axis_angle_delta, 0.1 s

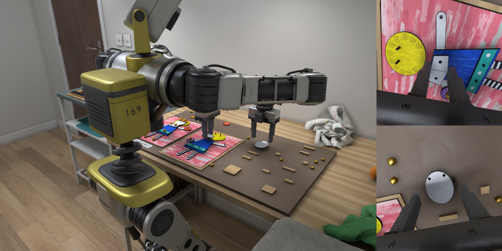R 477 -135 57, -1 1 -100, 8 -100 -1, 63. L 352 43 59, 0 0 -100, -100 -9 0, 27. Base. Camera -427 -668 555, 63 67 -40, 72 -70 -3

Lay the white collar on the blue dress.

right position: 0.0 0.0 0.0; rotation: -0.02 -0.51 0.86 0.1
left position: 0.0 0.0 -0.2; rotation: -0.76 -0.49 0.43 0.3; gripper: 2.3
base: 0.0 0.0 0.0
